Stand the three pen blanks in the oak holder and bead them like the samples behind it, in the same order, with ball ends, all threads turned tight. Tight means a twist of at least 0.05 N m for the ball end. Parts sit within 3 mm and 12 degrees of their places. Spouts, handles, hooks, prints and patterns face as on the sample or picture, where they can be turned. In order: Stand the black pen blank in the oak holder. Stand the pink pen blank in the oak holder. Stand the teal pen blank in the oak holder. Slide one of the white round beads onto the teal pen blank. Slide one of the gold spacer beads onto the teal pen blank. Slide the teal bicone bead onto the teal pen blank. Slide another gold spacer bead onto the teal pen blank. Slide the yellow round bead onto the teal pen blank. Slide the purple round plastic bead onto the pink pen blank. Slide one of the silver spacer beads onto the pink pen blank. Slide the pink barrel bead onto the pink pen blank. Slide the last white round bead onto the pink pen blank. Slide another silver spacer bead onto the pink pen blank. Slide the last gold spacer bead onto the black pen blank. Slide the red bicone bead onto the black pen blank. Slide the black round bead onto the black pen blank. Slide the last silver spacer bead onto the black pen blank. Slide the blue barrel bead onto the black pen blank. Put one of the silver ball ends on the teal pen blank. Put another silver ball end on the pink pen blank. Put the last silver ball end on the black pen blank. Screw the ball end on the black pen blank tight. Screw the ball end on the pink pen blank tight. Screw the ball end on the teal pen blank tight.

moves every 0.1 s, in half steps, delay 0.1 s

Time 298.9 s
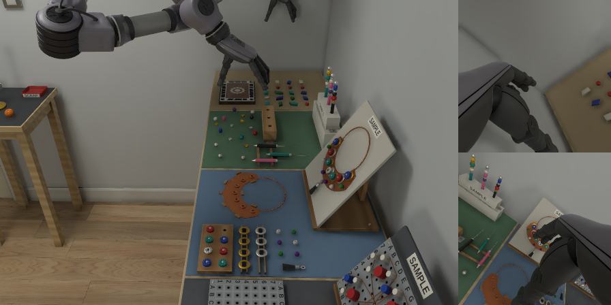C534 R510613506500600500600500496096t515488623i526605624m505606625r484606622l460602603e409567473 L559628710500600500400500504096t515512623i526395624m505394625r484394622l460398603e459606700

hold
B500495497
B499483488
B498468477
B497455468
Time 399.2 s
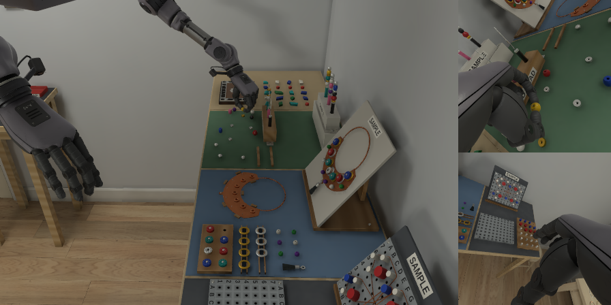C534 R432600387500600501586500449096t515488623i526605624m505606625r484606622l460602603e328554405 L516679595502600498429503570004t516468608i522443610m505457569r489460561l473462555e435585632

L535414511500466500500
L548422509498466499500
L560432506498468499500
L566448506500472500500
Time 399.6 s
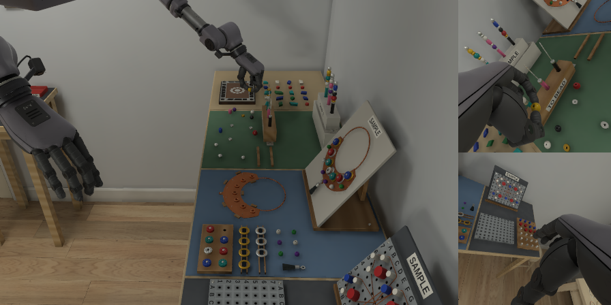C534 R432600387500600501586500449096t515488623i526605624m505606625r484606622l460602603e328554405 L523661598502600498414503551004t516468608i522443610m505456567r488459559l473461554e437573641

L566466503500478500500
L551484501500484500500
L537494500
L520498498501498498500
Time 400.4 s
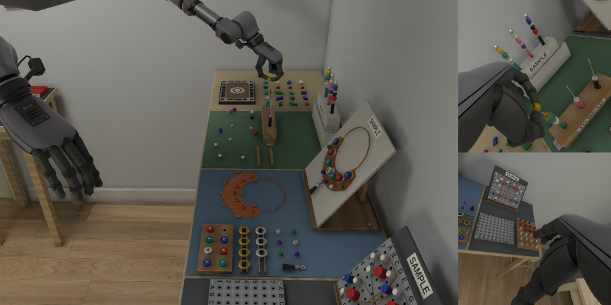C534 R432600387500600500586500449096t515488623i526605624m505606625r484606622l460602603e328554405 L539652598503600498406503534004t516468608i522443610m505456567r488459559l473461554e445575638

L500508500500498500500
L502514501
L502516501
L500516503
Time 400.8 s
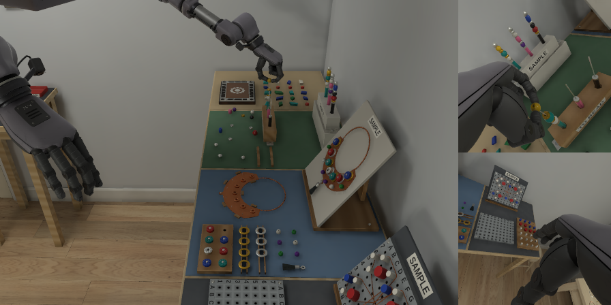C534 R432600387500600500586500449096t515488623i526605624m505606625r484606622l460602603e328554405 L539654598503600498406503534004t516468608i522443610m505456567r488459559l473461554e445577637

L499518502
L500518500
L500520500
L500520500
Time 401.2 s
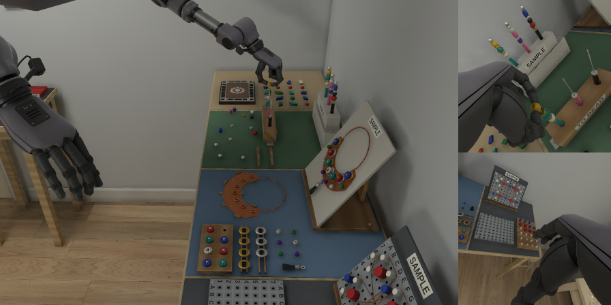C534 R432600387500600500586500449096t515488623i526605624m505606625r484606622l460602603e328554405 L539658598503600498406503534004t516468608i522443610m505456567r488459559l473461554e444581634

L500512497
hold
L500500500
hold
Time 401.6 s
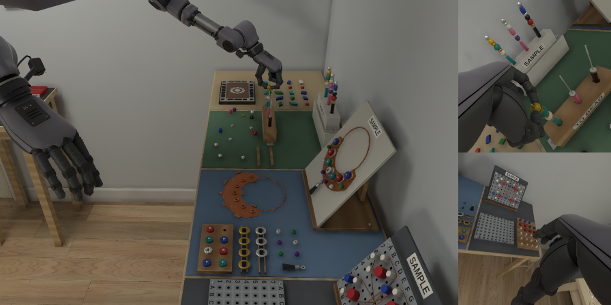C534 R432600387500600500586500449096t515488623i526605624m505606625r484606622l460602603e328554405 L539661598503600498406503534004t516468608i522443610m505456567r488459559l473461554e443583632

hold
Lt500497499i500503498l500500499
Lt500499500i500502499
Lt501500500i500499500l500500501
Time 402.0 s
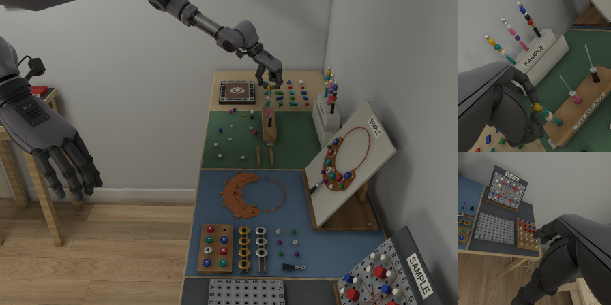C534 R432600387500600500586500449096t515488623i526605624m505606625r484606622l460602603e328554405 L539661598503600498406503534004t515468608i522443610m505456567r488459559l473461554e443583632

Lt500501500l500500501
Li500499500
Lt500501500i500499500
Lt500502500i500498500
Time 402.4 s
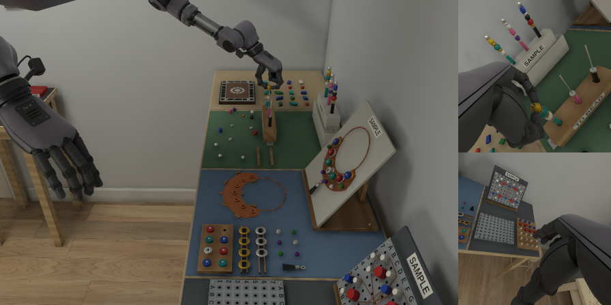C534 R432600387500600500586500449096t515488623i526605624m505606625r484606622l460602603e328554405 L539661598503600498406503534006t515470609i522441610m505456567r488459559l473461555e443583632

Lt501506500i501493500m500500501r500500501
Lt500505500m500501504r500501504l500501503
Lt500502500m500501505r500501505l500501504
Lt500499500m500500505r500501505
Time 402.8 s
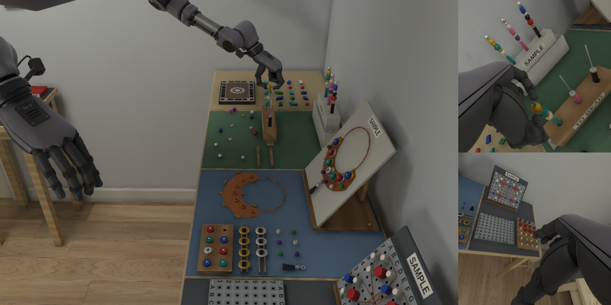C534 R432600387500600500586500449096t515488623i526605624m505606625r484606622l460602603e328554405 L539661598503600498406503534013t516474608i522436610m505456568r489459561l473462555e443583632

L500498500m500500504l500500502
hold
Ll500500501
hold
L500490500
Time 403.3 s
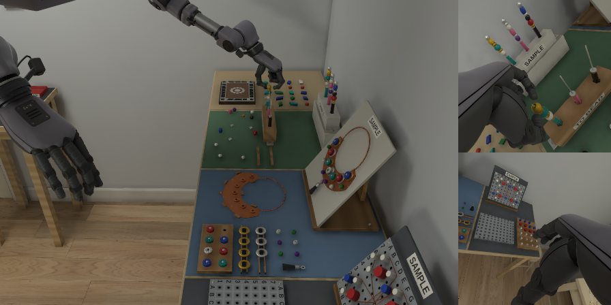C534 R432600387500600500586500449096t515488623i526605624m505606625r484606622l460602603e328554405 L539660598503600498406503534013t516473608i523434610m505457574r489460565l473462559e443583632

L499476502r500500501
L491470508500494500500
L481474513500488500500
L464490522500480500500
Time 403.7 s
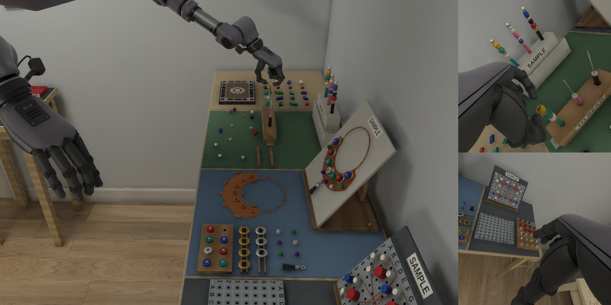C534 R432600387500600500586500449096t515488623i526605624m505606625r484606622l460602603e328554405 L538656599503600499405503532013t516473608i523434610m505457574r489460566l473462559e443579636

L447508531498472499500
L439522535498466499500
L444530532500464500500
L451534527500462500500
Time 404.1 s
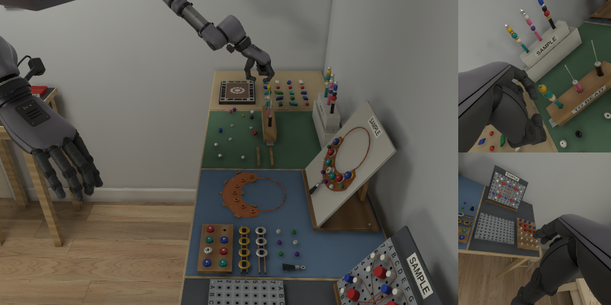C534 R432600387500600501586500449096t515488623i526605624m505606625r484606622l460602603e328554405 L530656604503600499401504516013t516473608i523434610m505457574r489460566l473462559e436573641

L453536528500462500500
L454538527500464500500
L456542528500464500500
L458548525500464500500
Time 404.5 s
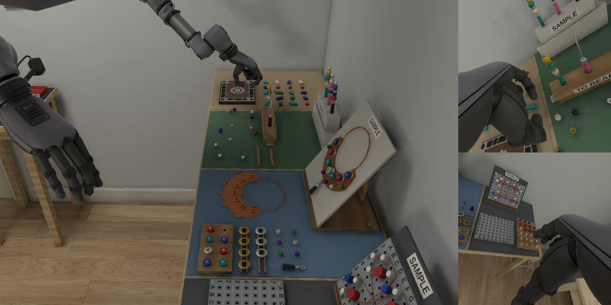C534 R432600387500600500586500449096t515488623i526605624m505606625r484606622l460602603e328554405 L518664611504600500401504485013t516473608i523434610m505457574r489460566l473462559e426578638

L459552523500464500500
L462556520500466500500
L470556517500472500500
L480550512500480500500
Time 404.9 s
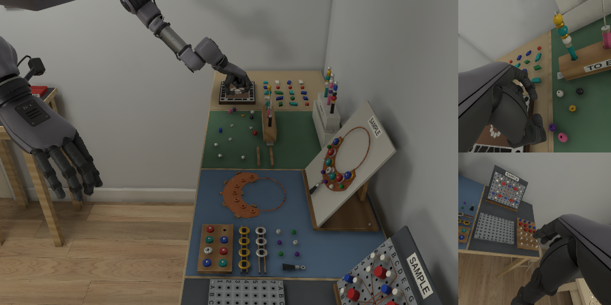C534 R432600387500600500586500449096t515488623i526605624m505606625r484606622l460602603e328554405 L510674616504600501408504462013t516473608i523434610m505457574r489460566l473462559e418587630

L490534505500488500500
L499518502
hold
hold
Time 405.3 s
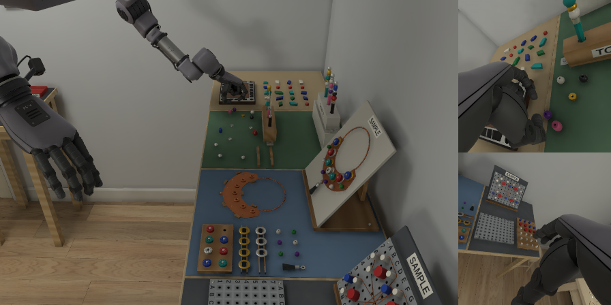C534 R432600387500600500586500449096t515488623i526605624m505606625r484606622l460602603e328554405 L506683618504600501414504450013t516473608i523434610m505457574r489460566l473462559e417592624

hold
L500500500500508500500
L500500500500520500500
L500500503500528500500
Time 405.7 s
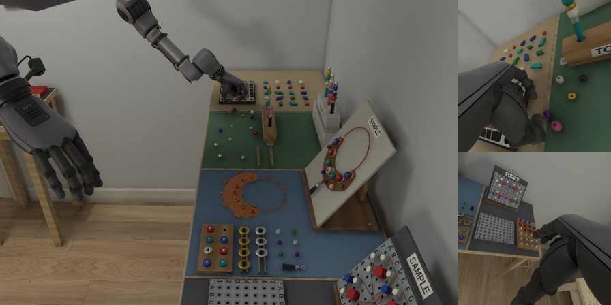C534 R432600387500600500586500449096t515488623i526605624m505606625r484606622l460602603e328554405 L506684618504600501413504450013t516473608i523434610m505457574r489460566l473462559e417592624

L500498503500532500500
L502498501500526500500
L500500500499518502500
L501500498499510502500
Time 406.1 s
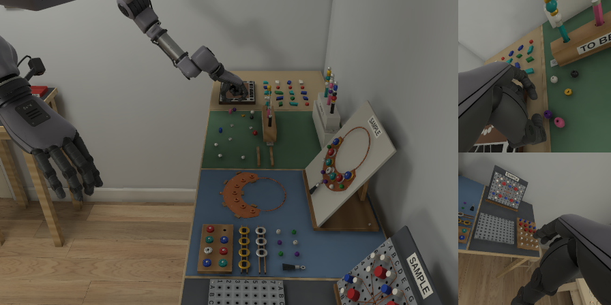C534 R432600387500600500586500449096t515488623i526605624m505606625r484606622l460602603e328554405 L506683618504600501404504471013t516473608i523434610m505457574r489460566l473462559e417589628

hold
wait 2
L500500500
L500506500
L500520500
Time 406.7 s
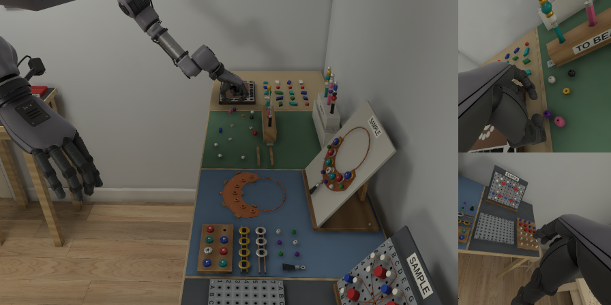C534 R432600387500600500586500449096t515488623i526605624m505606625r484606622l460602603e328554405 L506684618503600500403503475013t516473608i523434610m505457574r489460566l473462559e418588629

L500532500
L500538500501500498500
L500536500
L498528499500500500500
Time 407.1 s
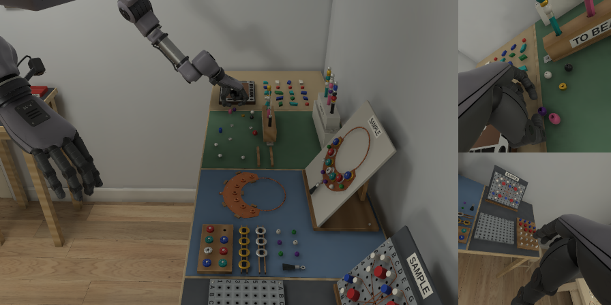C534 R432600387500600500586500449096t515488623i526605624m505606625r484606622l460602603e328554405 L507689618503600500403503475013t516473608i523434610m505457574r489460566l473462559e419592624

L500514500
L500506500
hold
hold
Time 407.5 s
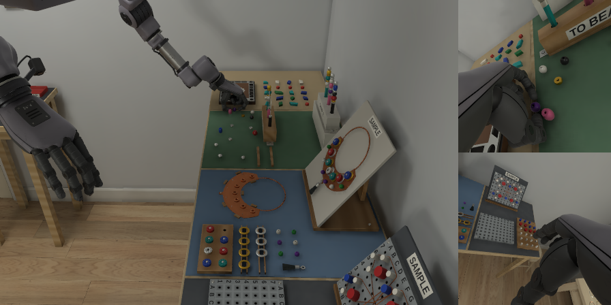C534 R432600387500600500586500449096t515488623i526605624m505606625r484606622l460602603e328554405 L506694618503600500403503475013t516473608i523434610m505457574r489460566l473462559e420595621

hold
Lt500497500i500504499
Lt500495500i500506499
hold
Li500505500
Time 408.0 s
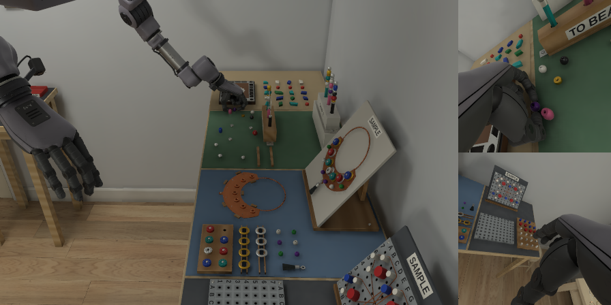C534 R432600387500600500586500449096t515488623i526605624m505606625r484606622l460602603e328554405 L506694618503600500403503475007t516470609i522438609m505457574r489460566l473462559e420595621

Lt500498500i500504500
Li500505500
Lt500500499i500501499r500500499
Lt500499498i500501498m500500497r500500497l500500498
L500492500
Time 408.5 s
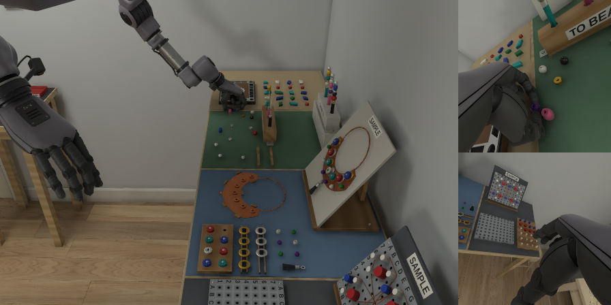C534 R432600387500600500586500449096t515488623i526605624m505606625r484606622l460602603e328554405 L506694618503600500403503475005t515469609i522442609m505457574r489460566l473462559e420594621

L500476500t501496499i500504499m500500497r500500497l500500497
L504454498500496500500m500500497r500500497
L511428491500488500500m500500497r500500497l500500498
L521414478500482500500t500496499m500500497l500500498
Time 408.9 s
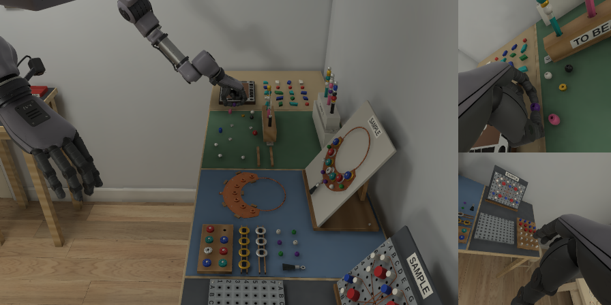C534 R432600387500600500586500449096t515488623i526605624m505606625r484606622l460602603e328554405 L507686618503600500404503473004t516468608i522443609m505457570r489460562l473462556e418592625

L530414465500476500500m500500497r500499498l500499498
L540420453500470500500m500499498
L548428443500466500500
L553436440502466501500
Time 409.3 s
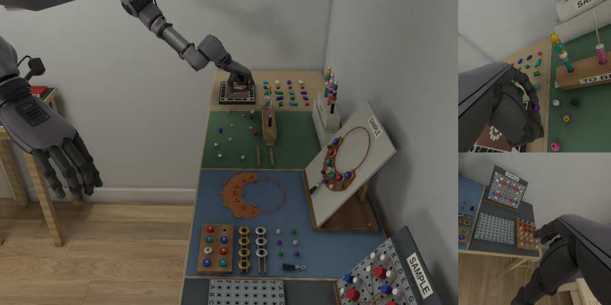C534 R432600387500600500586500449096t515488623i526605624m505606625r484606622l460602603e328554405 L513670611504600501410504458004t515468608i522443609m505456566r489459560l473462554e420588630

L557444436502466501500
L560452433500466500500
L562456429500468500500
L560466433500474500500
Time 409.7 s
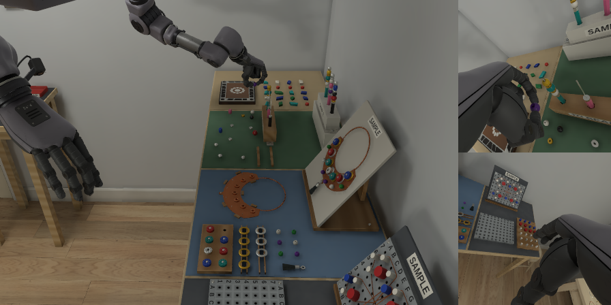C534 R432600387500600500586500449096t515488623i526605624m505606625r484606622l460602603e328554405 L526656595503600501425503433004t515468608i522443609m505456566r488459559l473461554e429599615

L552476442500480500500
L536490457502486501500
L525500471502492501500
L512506486501496498500
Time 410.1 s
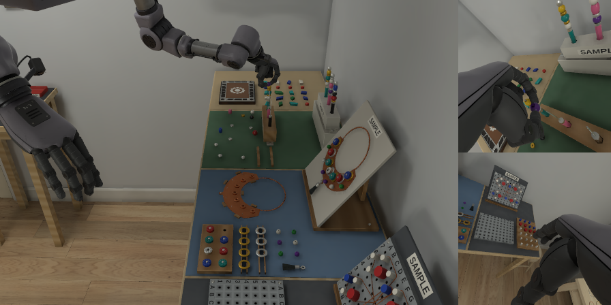C534 R432600387500600500586500449096t515488623i526605624m505606625r484606622l460602603e328554405 L536652584502600502435503424004t515468608i522443609m505456566r488459559l473461554e441606595

hold
L500502500500500500500
hold
hold
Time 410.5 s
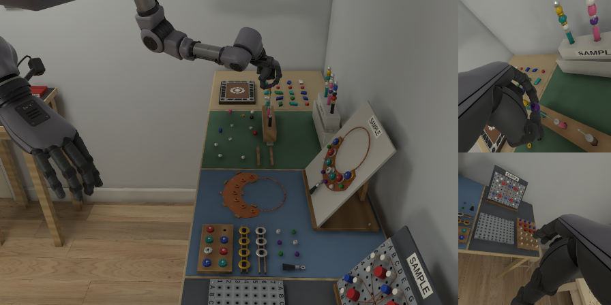C534 R432600387500600500586500449096t515488623i526605624m505606625r484606622l460602603e328554405 L537652583503600502436503423004t515468608i522443609m505456566r488459559l473461554e442607592

hold
L499508502
L497514503
L497518503
L499516502
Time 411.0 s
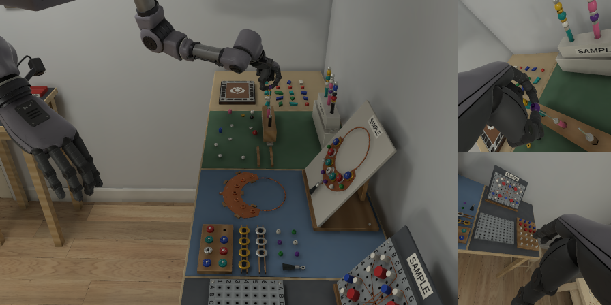C534 R432600387500600500586500449096t515488623i526605624m505606625r484606622l460602603e328554405 L537654583503600502436503423004t515468608i522443609m505456566r488459559l473461554e442607592

L500518500
L500522500
L501534498
L504546498
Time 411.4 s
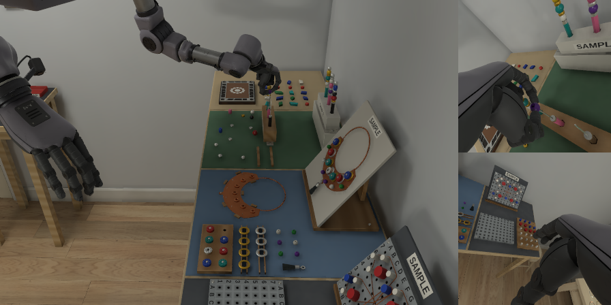C534 R432600387500600500586500449096t515488623i526605624m505606625r484606622l460602603e328554405 L537659583503600502436503423004t515468608i522443609m505456566r488459559l473461554e442608591

L503550497
L501546498
L500536500
L500524500t502497499i500504498r500499499
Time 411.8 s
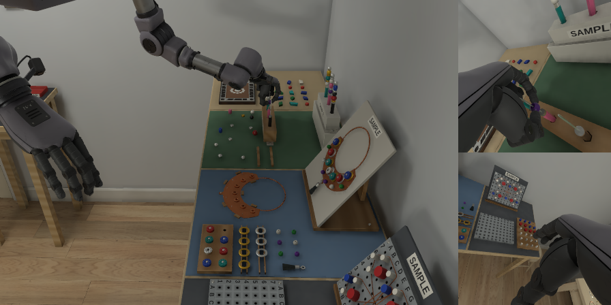C534 R432600387500600500586500449096t515488623i526605624m505606625r484606622l460602603e328554405 L537669583502600502436503423004t515468608i522443609m505456566r488459559l473461554e442608587

hold
hold
hold
Lt500498499i500502499
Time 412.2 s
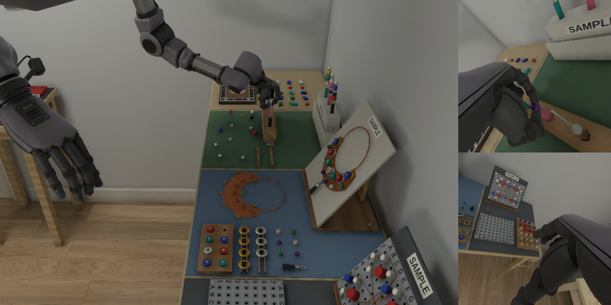C534 R432600387500600500586500449096t515488623i526605624m505606625r484606622l460602603e328554405 L537671583503600502436503423004t516468608i522443609m505456566r488458558l473461554e443608586

Lt499500500i500501500
Lt500501500i500499500
hold
Lt500501500i500498500
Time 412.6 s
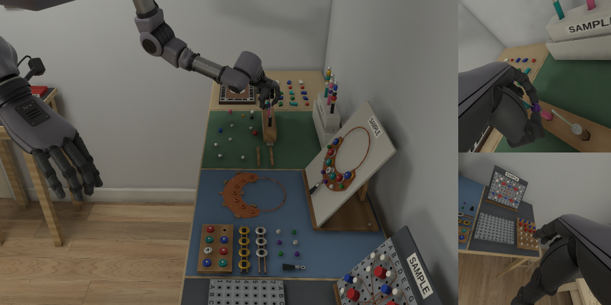C534 R432600387500600500586500449096t515488623i526605624m505606625r484606622l460602603e328554405 L537671583503600502436503423006t516470609i522442610m505456566r488458558l473461554e442608586

Lt500501500
Lt500505500i500496500
Lt500503500i500495500m500500502r500501502l500500501
Lt500501500m500501505r500501504l500501503
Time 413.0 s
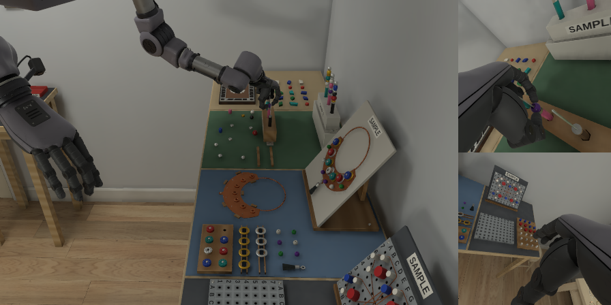C534 R432600387500600500586500449096t515488623i526605624m505606625r484606622l460602603e328554405 L537671583503600502436503423010t516472609i522439610m505456566r488458558l473461554e442608586

Lm500500505r500501505l500501504
Lm500500505r500501505l500501504
hold
Lm500501502r500500502
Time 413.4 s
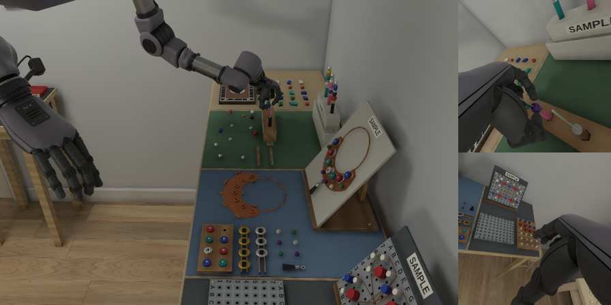C534 R432600387500600500586500449096t515488623i526605624m505606625r484606622l460602603e328554405 L537671583503600502436503423011t516472609i522436610m505456572r489460564l473463559e442608586

Lr500500501
L500494500m500500501
L500484500
L496480502500498500500
L489480501500496500500
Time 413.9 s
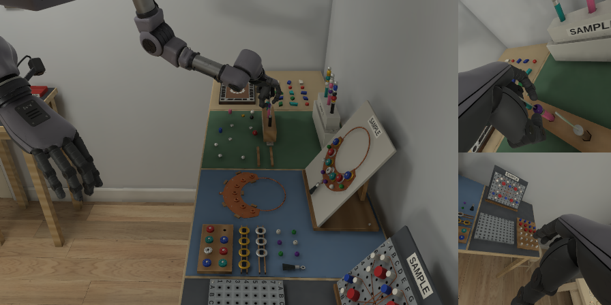C534 R432600387500600500586500449096t515488623i526605624m505606625r484606622l460602603e328554405 L537670583503600502436503423011t516472609i522436610m505456574r489460566l473463559e442608587

L473490498500492500500
L454504495500484500500
L440526494500480500500
L440546497500480500500
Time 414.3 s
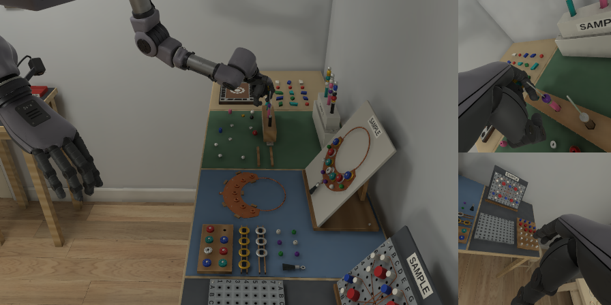C534 R432600387500600500586500449096t515488623i526605624m505606625r484606622l460602603e328554405 L530669583503600502443503418011t516472609i522436610m505456574r489460566l473463559e438609587

L453556497500486500500
L470556498
L484548500500498500500
L494532500
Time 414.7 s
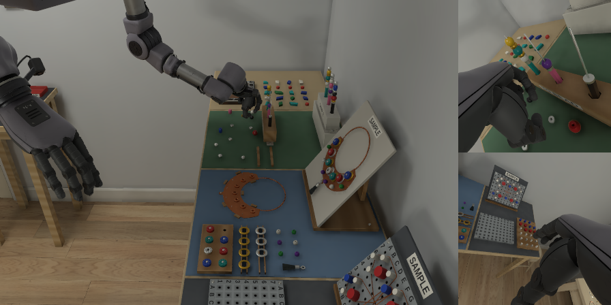C534 R432600387500600500586500449096t515488623i526605624m505606625r484606622l460602603e328554405 L521679582503600503450504413011t516472609i522436610m505456574r489460566l473463559e432610584

L498516499
hold
hold
hold
L502512501
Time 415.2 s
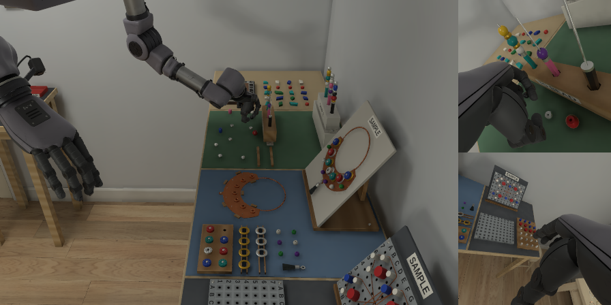C534 R432600387500600500586500449096t515488623i526605624m505606625r484606622l460602603e328554405 L520684582503600503450504413011t516472609i522436610m505456574r489460566l473463559e432610582

L502526501
L500538500
L498540499
L500532500
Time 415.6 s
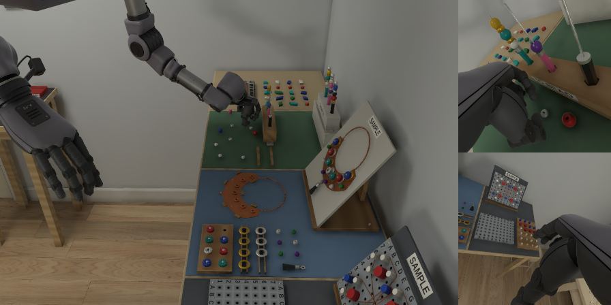C534 R432600387500600500586500449096t515488623i526605624m505606625r484606622l460602603e328554405 L520687582503600503450503413011t516472609i522436610m505456574r489460566l473463559e434610581

L503520500
L500510500
hold
hold
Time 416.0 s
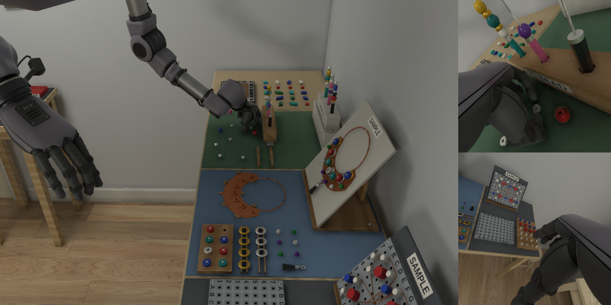C534 R432600387500600500586500449096t515488623i526605624m505606625r484606622l460602603e328554405 L520693582502600503450504413011t516472609i522436610m505456574r489460566l473463559e436610579

hold
Lt500496500i500504500
Lt500495500i500505500
Li500505500
Lt500497500i500505500
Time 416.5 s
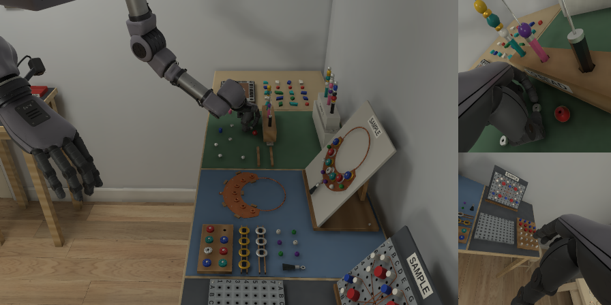C534 R432600387500600500586500449096t515488623i526605624m505606625r484606622l460602603e328554405 L520693582503600503450503413007t516469609i522439610m505456574r489460566l473463559e436610579

Li500505500
Lt500498500i500505500
Lt500501499i500501499
L500502500t500498498i500502498m500500498r500500499l500500499
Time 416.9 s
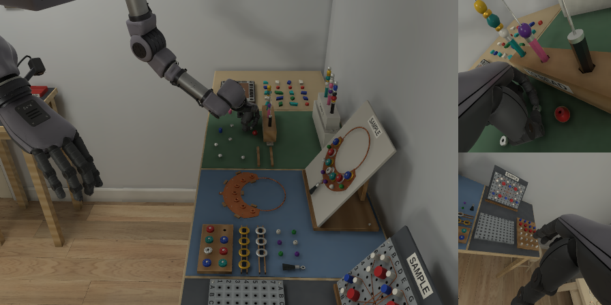C534 R432600387500600500586500449096t515488623i526605624m505606625r484606622l460602603e328554405 L520693582503600503450504413002t516467609i522444610m505456574r489460566l473463559e436610579

L500494500i500502498m500500497r500500497l500500498
L500478500t501496499i500504499m500500497l500500497
L503454503m500500497r500500497
L509428502m500500497r500500497l500500498
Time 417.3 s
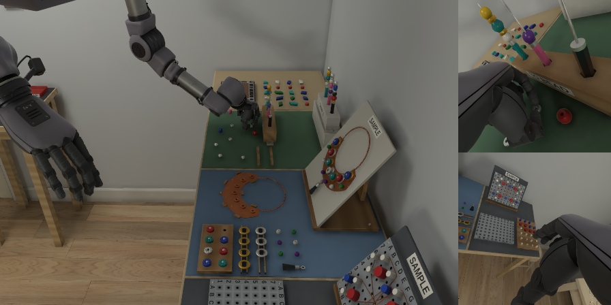C534 R432600387500600500586500449096t515488623i526605624m505606625r484606622l460602603e328554405 L520691582503600503450504413002t515467608i522444610m505456571r489460563l473463557e435610580

L517412501500498500500i500504498m500500497l500499498
L523404504499494502500m500500497r500499498
L530404505500488503500
L537404503502482501500
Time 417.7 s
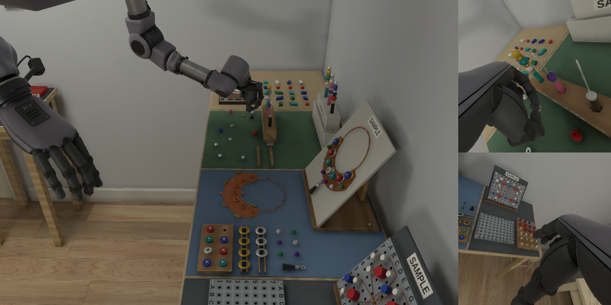C534 R432600387500600500586500449096t515488623i526605624m505606625r484606622l460602603e328554405 L523674583503600502452503412002t516467609i522444610m505456568r489460560l473462555e434610585

L543416499500482500500
L544434501500486500500
L543454502502490501500
L533478499502494501500
